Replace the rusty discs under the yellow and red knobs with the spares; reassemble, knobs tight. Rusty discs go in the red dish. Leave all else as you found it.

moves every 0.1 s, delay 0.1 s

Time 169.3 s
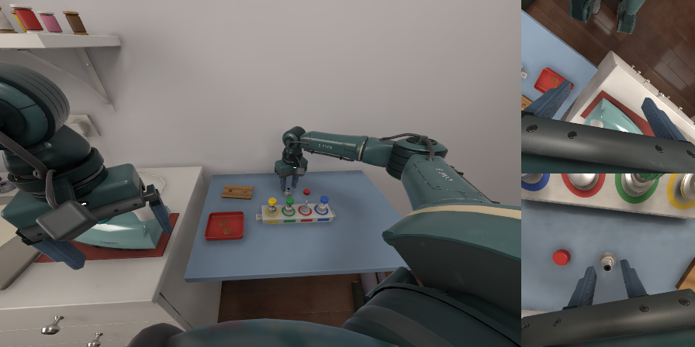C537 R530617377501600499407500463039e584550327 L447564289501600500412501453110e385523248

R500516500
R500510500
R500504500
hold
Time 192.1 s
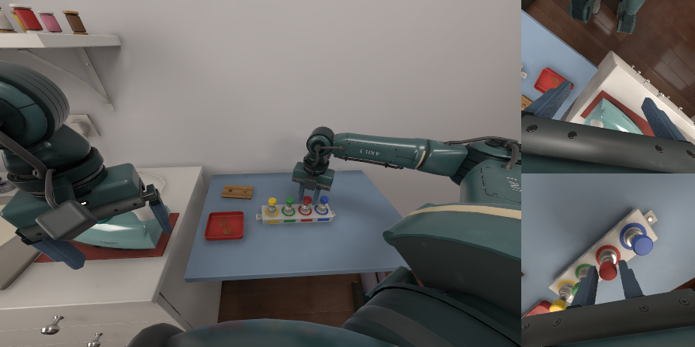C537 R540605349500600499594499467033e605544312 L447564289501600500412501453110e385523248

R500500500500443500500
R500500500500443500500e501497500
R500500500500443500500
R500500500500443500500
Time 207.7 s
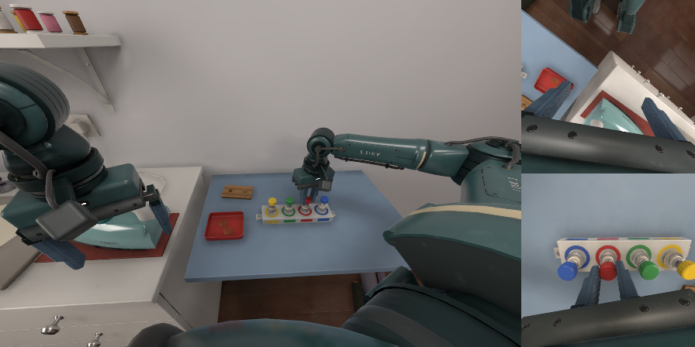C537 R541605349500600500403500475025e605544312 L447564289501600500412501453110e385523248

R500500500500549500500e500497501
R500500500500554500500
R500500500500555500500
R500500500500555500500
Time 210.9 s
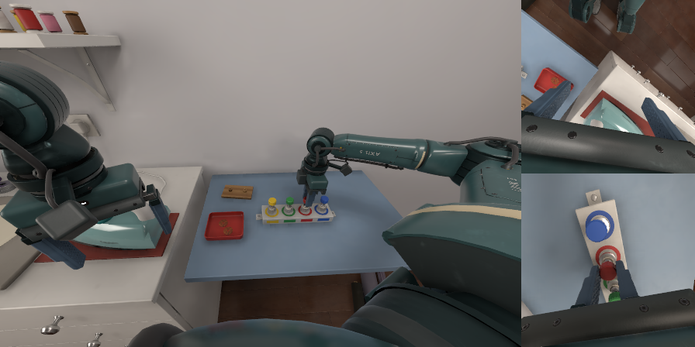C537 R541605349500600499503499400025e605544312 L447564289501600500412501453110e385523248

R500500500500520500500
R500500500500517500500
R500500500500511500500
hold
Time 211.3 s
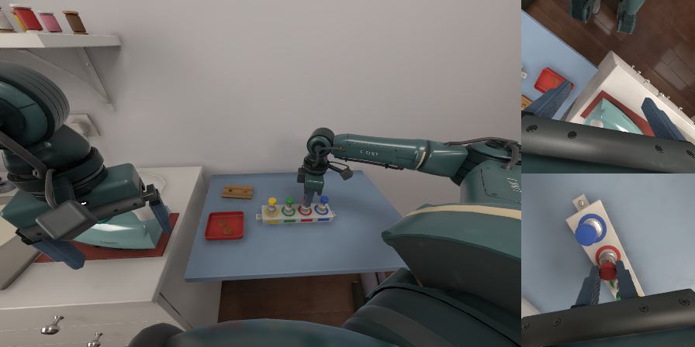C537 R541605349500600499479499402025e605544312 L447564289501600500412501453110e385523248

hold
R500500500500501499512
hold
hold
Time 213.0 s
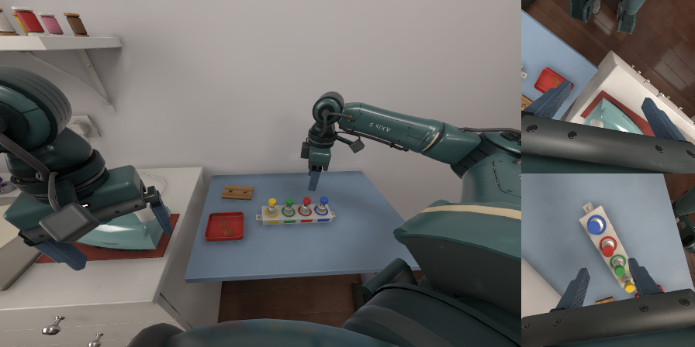C537 R541584349501600499476499403061e604540313 L447565289501600500412501453110e385523248

hold
hold
hold
hold
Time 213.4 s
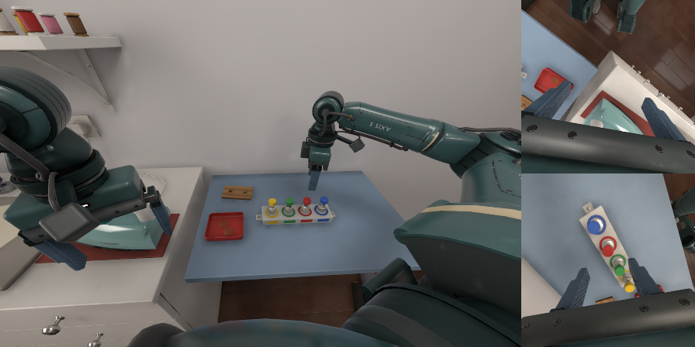C537 R541584349501600499476499403061e604540313 L447564289501600500412501453110e385523248

hold
hold
hold
hold
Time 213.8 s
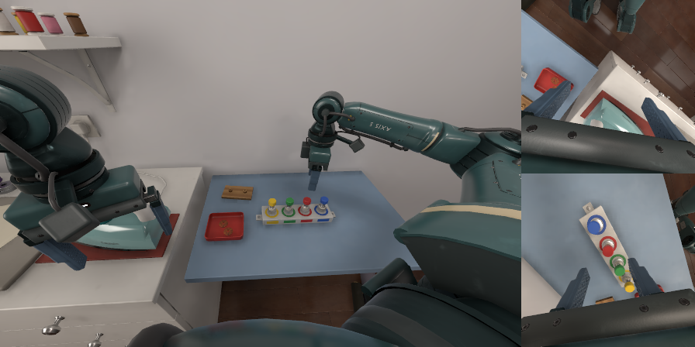C537 R541584349501600499476499403061e604540313 L447564289501600500412501453110e385523248

done
